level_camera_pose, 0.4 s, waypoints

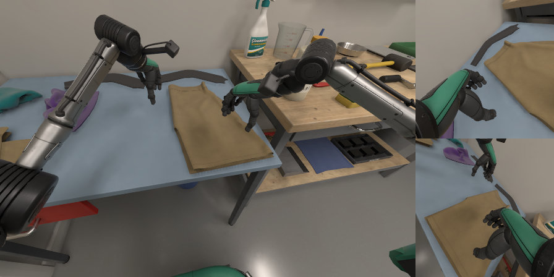R 97 291 348, -7 100 -1, -66 -4 75, 68, tips 15 5 124, 21 88 126, 4 89 125, -13 89 122, -27 90 109. L -163 294 474, -1 100 2, 3 2 -100, 68, tips 15 -5 124, 21 -88 125, 4 -88 126, -12 -89 121, -27 -90 109. Base. Head -12 35. Camera 1214, 3 73 68, 100 -5 0
R524573337493600499434496575068t500500500i500500500m500500500r500500500l500500500 L459574368499600502503502400068t500500500i500500500m500500500r500500500l500500500 B500500500 E500500

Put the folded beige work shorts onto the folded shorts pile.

R531584368489599498453496588068l500501500 L477585362499600502526502403068r500501501l500498499
